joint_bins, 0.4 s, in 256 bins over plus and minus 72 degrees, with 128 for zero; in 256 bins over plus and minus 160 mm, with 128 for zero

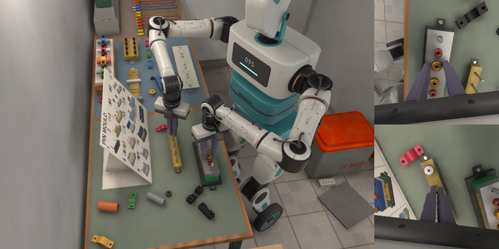R joints 100 25 -103 97 -82 80 36, 451 -80 74, 0 0 -100, -57 82 0, 5. L joints 86 33 -84 110 88 -95 -23, 407 104 89, 0 0 -100, 98 -18 0, 31. Torso joints 366. Base. Camera 933 717 1110, -39 -56 -73, -82 57 0

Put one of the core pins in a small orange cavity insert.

134 128 133 127 134 135 128 0 131 127 131 114 130 125 115 61 128 128 128 128
